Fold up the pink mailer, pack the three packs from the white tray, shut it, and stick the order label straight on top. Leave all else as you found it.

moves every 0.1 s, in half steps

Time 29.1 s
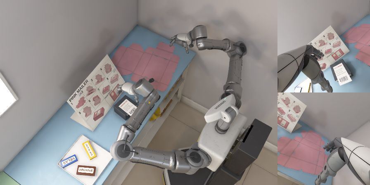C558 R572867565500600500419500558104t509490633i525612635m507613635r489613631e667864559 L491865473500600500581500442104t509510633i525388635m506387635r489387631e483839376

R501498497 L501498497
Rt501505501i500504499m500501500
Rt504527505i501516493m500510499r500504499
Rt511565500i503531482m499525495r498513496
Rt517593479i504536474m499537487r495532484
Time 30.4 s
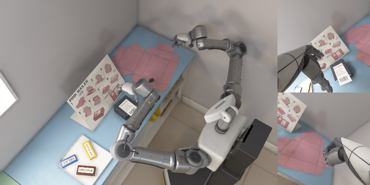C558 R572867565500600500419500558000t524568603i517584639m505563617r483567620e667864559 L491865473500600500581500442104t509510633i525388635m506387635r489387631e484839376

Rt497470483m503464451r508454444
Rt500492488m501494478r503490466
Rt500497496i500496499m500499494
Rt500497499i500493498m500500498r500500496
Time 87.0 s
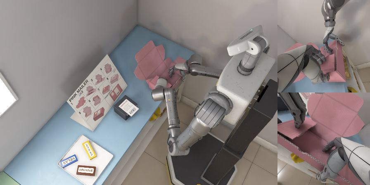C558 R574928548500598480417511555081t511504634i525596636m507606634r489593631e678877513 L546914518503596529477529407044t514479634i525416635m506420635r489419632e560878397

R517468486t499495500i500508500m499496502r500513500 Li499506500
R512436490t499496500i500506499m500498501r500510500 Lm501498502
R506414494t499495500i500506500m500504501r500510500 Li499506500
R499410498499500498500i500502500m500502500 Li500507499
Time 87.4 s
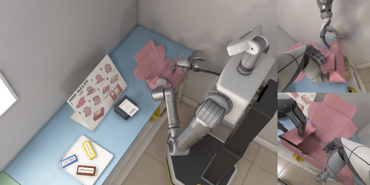C558 R577915546501598479418513555089t510499634i525604636m507603636r489604631e679876515 L546914518503596529477529407043t514479634i525418636m507420635r489419632e560878397

R483410504503498501500
R466412510507496503500t500499500
R449414517508496505500 Lm500497501
R439418520508494505500
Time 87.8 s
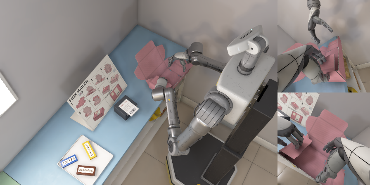C558 R569896549499599483416508554091t510497634i525604636m507604635r489605631e671876522 L546914518503596529477529407043t514479634i525420635m507419635r489419632e560878397

R435420521510494505500 Li499505500
R435418521512494507500
R437420520512494507500
R436420523512494507500 Lm499499500
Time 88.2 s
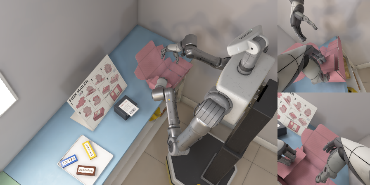C558 R555880554496600491414501550091t510497634i525604636m507604635r489605631e656874532 L546914518503596529477529407043t514479634i525420635m507418636r489419632e560878397

R430426521512492507500
R423434521510492505500 Li500504500m500501500
R415454520509490503500 Lm500502499
R405470519508488502500 Li500503499
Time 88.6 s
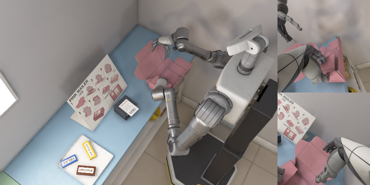C558 R538868559493600498410495544091t510497634i525604636m507604635r489605631e639868541 L546914518503596529477529407043t514479634i525420636m506419635r489419632e560878397

R399490518507486500500
R398504516507486500500
R399512513504484499500
R401516512504484499500
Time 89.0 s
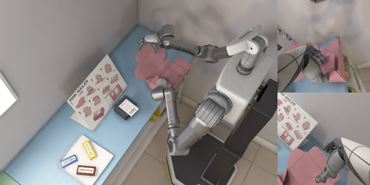C558 R516869563495600501406495534091t510497634i525604636m507604635r489605631e622860546 L546914518503596529477529407043t514479634i525420635m506419635r489419632e560878397

R432512509 Li499503500
R473504503
hold
hold
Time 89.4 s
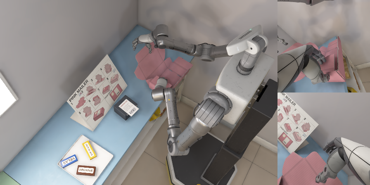C558 R510870564495600502405495531091t510497634i525604636m507604635r489605631e616857547 L546914518503596529477529407043t514479634i524419635m506419635r489419632e560878397

R502502499 L501506497i500503500
R500502500500498500500 Li500503501m501500501
R502510499
R507530500500502500500
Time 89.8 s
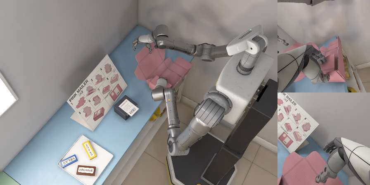C558 R510872564495600502405495531091t510497634i525604636m507604635r489605631e616857547 L546914517503596529477529407043t514479634i525420636m507419636r489419632e560878397

R511548498 Li500503500
R509554499501502502500 Lm499500499
R515536490
R542500465501500504500
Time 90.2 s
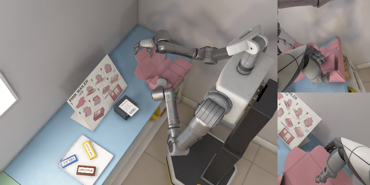C558 R513880562494600502405494532091t510497634i525604636m507604635r489605631e621861544 L546914518503596529477529407043t514479634i525420636m506419635r489419632e560878397

R568470444503500508500 Li500502499
R583462434503500508500
R587468432502500506500 L501504497498500501500
R587478429501500504500 L501502497
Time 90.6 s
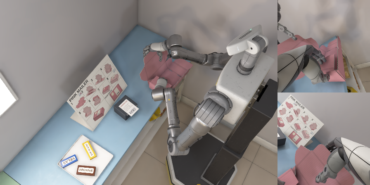C558 R529873549488599504406487532091t510497634i525605636m507604635r489605631e634869538 L546915517503596528477528407043t514479634i525420635m506419635r489419632e560878397

R587486429502500503500e570528469
R589494428503500505500
R589502428502500506500 L501500497m501501501
R589514428502498511500
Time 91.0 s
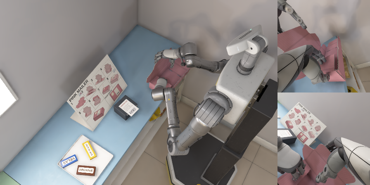C558 R547873535482598506407481532091t510497634i525605636m507604635r489605631e650875529 L546914517503596528477528407043t514479634i525420635m507419635r489419632e560877397

R577518438503498512500
R545512463
R516504487i501499500 Li500499500m499500500
Li500498500
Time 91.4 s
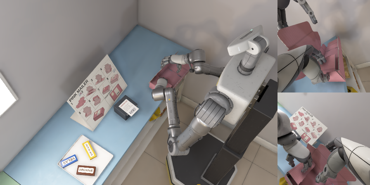C558 R555875529478597507408476531092t510497634i525607635m507604635r489605631e664877521 L546914517503596528477528407042t514479634i525421635m507420635r489419632e560877397

R492500505i501497500
R481494515499500496500 L501506497
R469490522498500494500
R462488530497500492500
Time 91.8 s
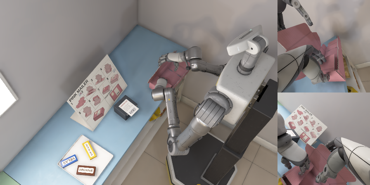C558 R550874532481598506407480532091t510497634i525605635m507604635r489605631e658877524 L546915517503596528477528407043t514479634i525420635m506419635r489419632e560877397

R460488531497500492500i500498500
R461484532498500494500
R467476526499500496500 Lm500500501
R475462521501500497500i500501500 Li500500501
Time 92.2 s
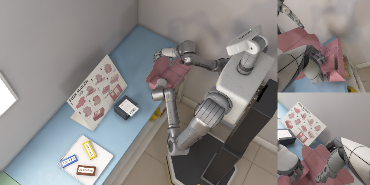C558 R543870539485599505406485532090t510497634i525603635m507604635r489605631e647874531 L546915517503596528477528407043t514479634i525420635m506419635r489419632e560877397

R483450514
R486442512500500500500
R490450507
R495472503 Li500500499
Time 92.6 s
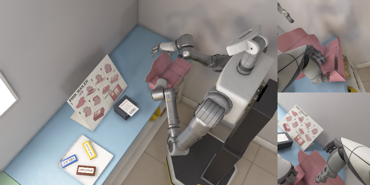C558 R540860541486599505406485532091t510497634i525604635m507604635r489605631e638871536 L546915517503596528477528407043t514479634i525420636m506419635r489419632e560877397

Lm501500500
hold
R502498499
hold
hold
R501498497 Lm500500501
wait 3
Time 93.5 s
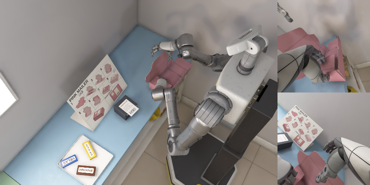C558 R540860541486599505406485532091t510497634i525604635m507604635r489605631e637870536 L546915517503596528477528407043t514479634i525420635m507419635r489419632e560878397

L502506499497506502500
L502508499494512502500
R502498499 L502510499492516503500
L502512499491516501500
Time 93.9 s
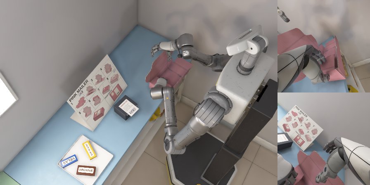C558 R540860541486599505406485532091t510497634i525604635m507604635r489605631e637870536 L546915518503597525469524408043t514479634i525420635m506419635r489419632e555876398

L500514500488518503500
L501516502486520504500
L501512502
L502508499496504501500
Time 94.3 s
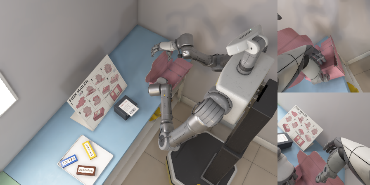C558 R540860541486599505406485532091t510497634i525604635m507604635r489605631e637870536 L546917518503598518459518411043t514479634i525420635m507419635r489419632e548873402

hold
hold
L499508503494506502500
L497512507488510503500m500501500
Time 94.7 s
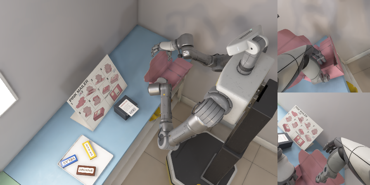C558 R540860541486599505406485532091t510497634i525604635m507604635r489605631e637870536 L545918518502599515456514411043t514479634i525420635m507419636r489419632e547873403

L495514508486510504500
L495514508486510504500
L494518506484510505500
L493518504483510504500
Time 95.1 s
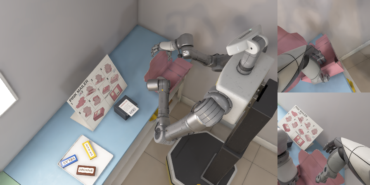C558 R540860541486599505406485532091t510497634i525604635m507604635r489605631e637870536 L544922520500600504449504414043t514479634i525420635m507418636r489419632e542870410

L496512501488506503500
Lm499502499
hold
R502498496
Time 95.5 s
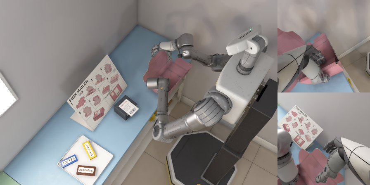C558 R540860541486599505406485532091t510497634i525604635m507604635r489605631e637870536 L544923519499600500448500415044t514480634i525420635m506419635r489419632e540869413

hold
hold
L492512498497504499500t500501500i500502500m501500500r500504500
L486524497496506501500i500504500r500505500
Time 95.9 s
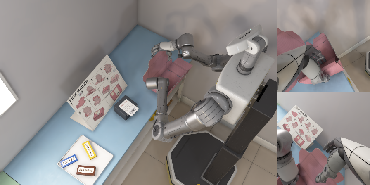C558 R540860541486599505406485532091t510497634i525604635m507604635r489605631e637870536 L543925519499600499446499416044t514480634i525421635m507419635r489421632e539869414

L486528497496508501500r500505500
L493524500497508502500i500504500r499500500
L496514501500510500500t501492499i500502500m499502500r500501500
L497506499503510498500t501490499r500502500
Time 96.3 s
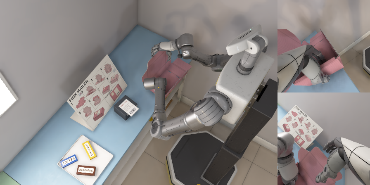C558 R540860541486599505406485532091t510497634i525604635m507604635r489605631e637870536 L541929519499600498441498420042t514480634i525424635m506420635r489422632e537867417

L496502498507508496500t501489499i500502500m500503500
L498498497510506493500t500490499i499505499m500503500r500503499
L497498495511504491500t500490499i499507499r500504499
L496496493511504491500t500489498i499509498m500504499r500504499
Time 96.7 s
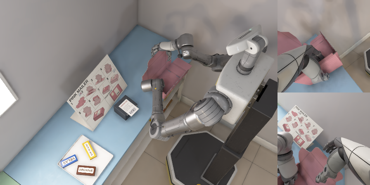C558 R540860541486599505406485532091t510497634i525604635m507604635r489605631e637870536 L540929519504600505438506422034t515474634i524424635m506423635r489425631e536866415

L497496495511502491500t500489498i499510498m500504499r500501500
L499498496512500490500t500489498i500510498m500504499r500501500
L499498496512500490500t499489498i500510498r500501500
L499498496511500491500t499488497i499510497m500504499
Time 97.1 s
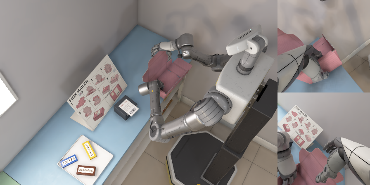C558 R540860541486599505406485532091t510497634i525604635m507604635r489605631e637870536 L540929519511599513438517424026t515470633i525428635m506427634r489427631e535867412

L499496498509500492500t499487496i499511497m500504499r500502500
L499496498508500495500t499486496i499512497m500504499
L501498497505500497500t499486496m500504499r500502500
Lt499485496i498512497m500504499r500502500
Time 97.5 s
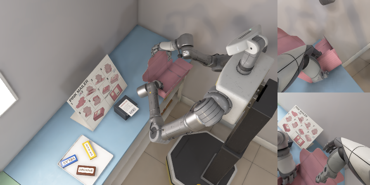C558 R540860541486599505406485532091t510497634i525604635m507604635r489605631e637870536 L539928519514597517439522424021t516467633i525430635m506429634r489429631e536867410

Lt498484495i498513496m500504499
Lt498483495i498514496m500505499r500503499
Lt498482495m500506499r500503499
Lt498481494i499515495
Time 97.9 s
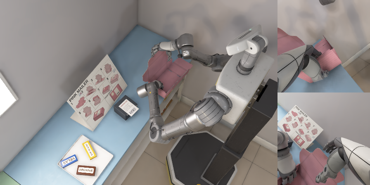C558 R540860541486599505406485532091t510497634i525604635m507604635r489605631e637870536 L540928519514598517439522424018t516465633i524432635m507431634r489431630e536867410

Lt498479493i498516494m500506498
L503496498t498478493i498517494m500507498r500502500
Lt498477492i498518494
Lt498477491i498518493m499508497r500503500
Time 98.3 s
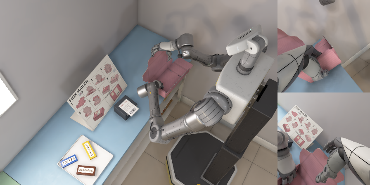C558 R540860541486599505406485532091t510497634i525604635m507604635r489605631e637870536 L540928519514598517439522424015t516464633i525433635m507432634r489431631e536867410

Lt498475491i497519493m499509497r500503499
Lt498474490i497520493r500504499
L501498497505502497500t498473489i498520492
L499498496509502492500t498472488i498521491m500509496
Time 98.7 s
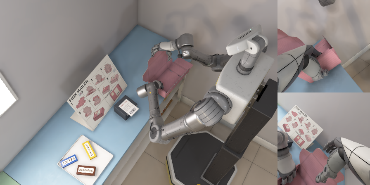C558 R540860541486599505406485532091t510497634i525604635m507604635r489605631e637870536 L540928519515597519438524425014t516464633i526434635m506433635r489433631e536867410

L499498496514502488500t498471488r500503499
L499498496516500487500t498471487i496521491m500509496r500504499
L499498496512500490500t497470487
L498498497507500493500t497469486i496522491m499510496
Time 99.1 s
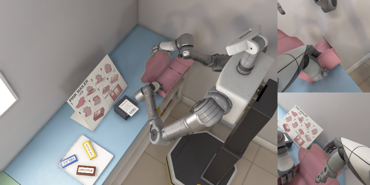C558 R540860541486599505406485532091t510497634i525604635m507604635r489605631e637870536 L540928518523593528440536428013t516463633i524434635m507434634r489433631e536868408

L499498498505500497500t497469486i497523490r500504499
Lt497468485m500510495
Lt497467484i498525488r500504499
Lt497466484i497524489m500510495
